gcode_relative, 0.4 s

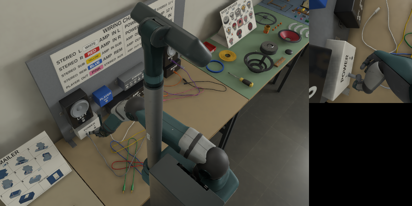R -66 675 69, -57 66 -48, 62 -3 -78, 10, tips 17 29 106, 17 65 108, 7 44 74. Base. Camera -382 -157 1326, 45 46 -77, 71 -70 0

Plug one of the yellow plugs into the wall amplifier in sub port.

G91 G1 X30.6 Y-19.0 Z2.5 A2.3 B-8.7 C11.0 S11.7
M100 (thumb) 0.1 -1.1 0.1
